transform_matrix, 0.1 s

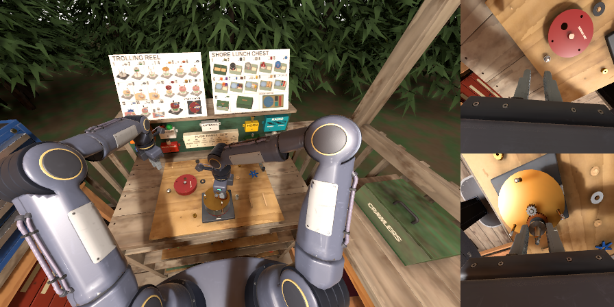R 415 -27 135, 0 0 -100, 97 -26 0, 28. L 565 263 184, 0 0 -100, -64 -77 0, 21. Base. Camera 55 -10 723, 71 -10 -70, -14 -99 0
right matrix: 0.258 0.966 0.000 0.415 0.966 -0.258 -0.004 -0.027 -0.004 0.001 -1.000 0.135; gripper: 0.028
left matrix: 0.765 -0.644 0.000 0.565 -0.644 -0.765 0.002 0.263 -0.002 -0.002 -1.000 0.184; gripper: 0.021
base: 0.000 0.000 0.000

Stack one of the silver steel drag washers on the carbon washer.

right matrix: 0.257 0.966 0.000 0.415 0.966 -0.257 -0.004 -0.028 -0.004 0.001 -1.000 0.129; gripper: 0.000
left matrix: 0.765 -0.644 0.000 0.565 -0.644 -0.765 0.003 0.263 -0.002 -0.002 -1.000 0.184
